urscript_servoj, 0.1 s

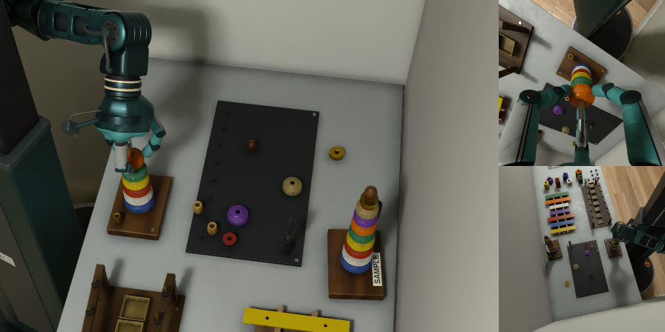R joints 94 -17 126 -35 -89 -122, 2 -217 167, 0 1 -100, 93 38 0, 37, tips 0 -27 152, 23 14 152, -23 13 152. Torso joints 830. Base. Camera -667 -820 1332, 52 28 -81, 49 -87 1
servoj([1.6392, -0.2983, 2.1916, -0.6146, -1.5495, -2.1262])
rq_move(191)
set_thumb([0.000, -0.027, 0.152])
set_index([0.023, 0.014, 0.152])
set_middle([-0.023, 0.013, 0.152])
set_torso([0.830])
set_base([0.000, 0.000, 0.0000])

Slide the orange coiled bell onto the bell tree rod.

servoj([1.6381, -0.3056, 2.1622, -0.6169, -1.5161, -2.1021])
rq_move(216)
set_thumb([0.000, -0.020, 0.149])
set_index([0.014, 0.008, 0.148])
set_middle([-0.013, 0.008, 0.148])
set_base([0.000, 0.000, 0.0005])
